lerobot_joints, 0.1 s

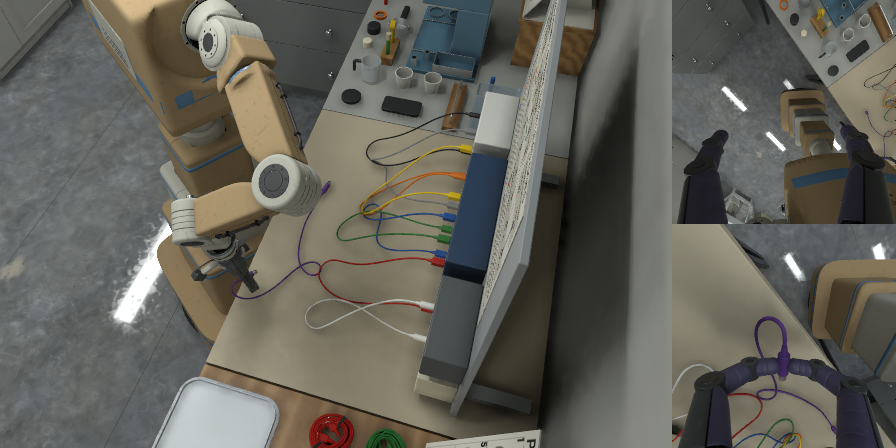R joints -34 75 -112 114 76 -18 -31, -117 -445 53, 21 -1 -98, 5 100 0, 6, tips 0 -12 130, 0 11 130. L joints 161 -3 -148 73 -81 82 -139, 358 197 556, 0 0 -100, 0 -100 0, 126, tips 0 75 146, 0 -74 147. Torso joints 579. Base. Camera -298 -1099 1177, 31 48 -82, 82 -57 -3
{"right_j1.pos": -34.0, "right_j2.pos": 75.5, "right_j3.pos": -112.1, "right_j4.pos": 113.8, "right_j5.pos": 75.5, "right_j6.pos": -17.7, "right_j7.pos": -31.0, "right_grip.pos": 5, "right_thumb_x.pos": 0.0, "right_thumb_y.pos": -12.2, "right_thumb_z.pos": 129.5, "right_index_x.pos": 0.0, "right_index_y.pos": 10.6, "right_index_z.pos": 130.4, "left_j1.pos": 160.9, "left_j2.pos": -3.2, "left_j3.pos": -147.5, "left_j4.pos": 73.0, "left_j5.pos": -81.2, "left_j6.pos": 82.3, "left_j7.pos": -139.2, "left_grip.pos": 100, "left_thumb_x.pos": 0.0, "left_thumb_y.pos": 74.5, "left_thumb_z.pos": 146.0, "left_index_x.pos": 0.0, "left_index_y.pos": -74.1, "left_index_z.pos": 146.5, "t1.pos": 578.8, "forward.pos": 0.0, "left.pos": 0.0, "turn_left.pos": 0.0}

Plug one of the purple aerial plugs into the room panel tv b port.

{"right_j1.pos": -37.9, "right_j2.pos": 75.5, "right_j3.pos": -113.2, "right_j4.pos": 105.8, "right_j5.pos": 75.5, "right_j6.pos": -16.2, "right_j7.pos": -15.0, "right_grip.pos": 0, "right_thumb_x.pos": 0.0, "right_thumb_y.pos": -3.2, "right_thumb_z.pos": 124.5, "right_index_x.pos": 0.0, "right_index_y.pos": -4.4, "right_index_z.pos": 121.3, "left_j1.pos": 160.9, "left_j2.pos": -3.2, "left_j3.pos": -147.4, "left_j4.pos": 73.1, "left_j5.pos": -81.2, "left_j6.pos": 82.2, "left_j7.pos": -139.2, "left_grip.pos": 100, "left_thumb_x.pos": 0.0, "left_thumb_y.pos": 74.5, "left_thumb_z.pos": 146.0, "left_index_x.pos": 0.0, "left_index_y.pos": -74.1, "left_index_z.pos": 146.5, "t1.pos": 578.8, "forward.pos": 0.0, "left.pos": 0.0, "turn_left.pos": 0.0}
